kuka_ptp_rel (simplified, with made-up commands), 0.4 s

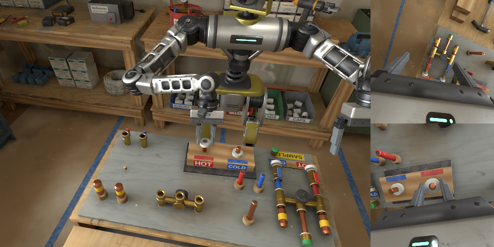R joints 60 39 -67 123 -128 99 70, 417 -121 113, 34 2 -94, 6 -100 0, 36. L joints 73 41 -43 92 -121 109 39, 546 272 264, 36 4 -93, 10 -99 0, 110. Torso joints 432. Base. Camera 1016 -125 739, -73 -8 -67, -12 99 0

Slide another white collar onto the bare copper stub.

R: PTP_REL {A1 -3.11, A2 0.42, A3 -2.37, A4 -1.36, A5 -4.13, A6 -3.65, A7 -0.41}
R: GRIP(0.0)
